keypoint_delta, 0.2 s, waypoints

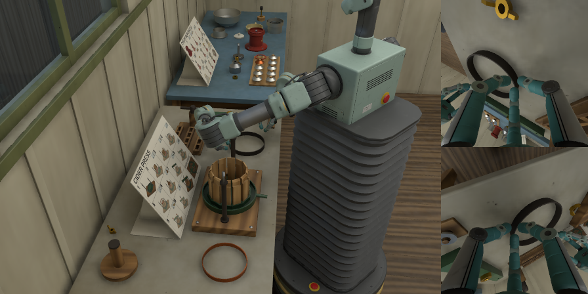R 186 1155 1701, -40 87 -30, -69 -50 -52, 14, tips 0 -15 147, 13 8 147, -13 7 146. L 6 1154 1567, 40 87 30, -70 50 -52, 14, tips 0 15 146, 13 -8 146, -13 -8 146. Base. Camera 1926, -1 60 80, 100 2 0

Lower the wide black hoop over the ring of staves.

R499517501493494493507503504t500505500i495497500m504498500 L501517501508495505496503495t500496500i496503500m504502500 B500500500
